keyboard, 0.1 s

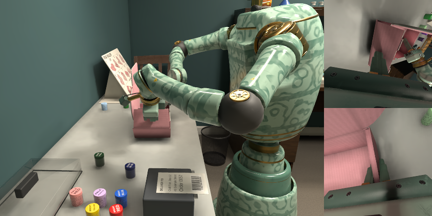R -47 404 1063, -54 84 1, 1 -1 100, 9. L -37 321 801, 1 80 60, 1 -60 80, 0. Base. Camera 1207, 0 33 94, 100 1 0

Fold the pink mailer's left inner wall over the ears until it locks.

R> x9 L> z40
